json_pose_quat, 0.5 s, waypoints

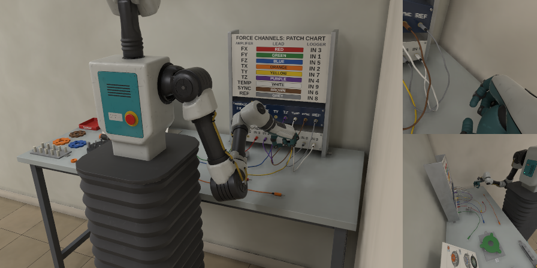R 387 -390 154, 28 -4 -96, 41 -90 16, 10, tips 17 29 106, 17 64 108, 6 44 74, -10 40 66, -22 39 60. Base. Camera -927 -660 736, 84 40 -36, 42 -91 -5
{"arm": {"position": [0.387, -0.390, 0.154], "rotation": [0.051, 0.966, 0.217, 0.132], "gripper": 0.010, "thumb": [0.017, 0.029, 0.106], "index": [0.017, 0.064, 0.108], "middle": [0.006, 0.044, 0.074], "ring": [-0.010, 0.040, 0.066], "little": [-0.022, 0.039, 0.060]}, "base": [0.000, 0.000, 0.000]}

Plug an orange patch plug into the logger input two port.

{"arm": {"position": [0.333, -0.386, 0.115], "rotation": [0.092, 0.879, 0.467, 0.010], "ring": [-0.010, 0.041, 0.066], "little": [-0.021, 0.039, 0.060]}}
